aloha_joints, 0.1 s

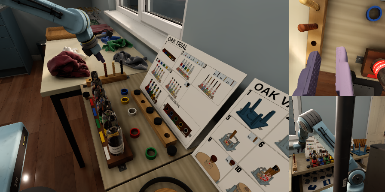R joints -69 38 -59 100 36 48 136, 566 272 166, 39 14 -91, 36 -93 1, 23. Torso joints 405. Base. Camera 460 -444 477, 33 73 -60, 91 -41 1
[-1.202, 0.655, -1.034, 1.741, 0.630, 0.845, 2.379, 0.31, 0.405, 0.000, 0.000, 0.000]

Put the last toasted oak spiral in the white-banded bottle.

[-1.133, 0.714, -0.934, 1.619, 0.657, 0.876, 2.305, 0.31, 0.405, 0.000, 0.000, 0.000]
